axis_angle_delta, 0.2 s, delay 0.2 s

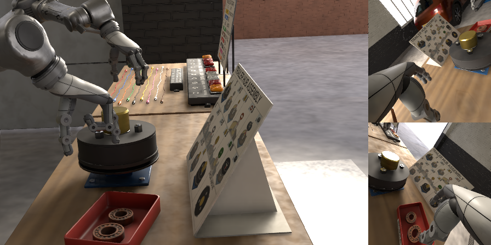R 593 -278 194, 1 0 -100, 86 50 1, 53, tips 11 4 134, 16 98 135, 7 47 80, -11 43 71. L 590 284 196, 0 -1 -100, -87 50 -1, 80, tips 11 -3 133, 26 -98 136, 7 -99 135, -11 -43 71. Base. Camera 790 -1103 487, -2 95 -30, 100 1 -4

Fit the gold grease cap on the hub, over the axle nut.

right position: 0.0 0.0 0.0; gripper: 5.3; thumb: 0.0 0.0 0.0; index: 0.0 0.0 0.0; ring: 0.0 0.0 0.0
left position: 0.0 0.2 0.0; rotation: 0.64 -0.07 0.77 0.2; gripper: 8.0; thumb: 0.0 0.0 0.0; index: 0.0 0.0 0.0; middle: 0.0 0.0 0.0; ring: 0.0 0.0 -0.1
base: 0.0 0.0 0.0
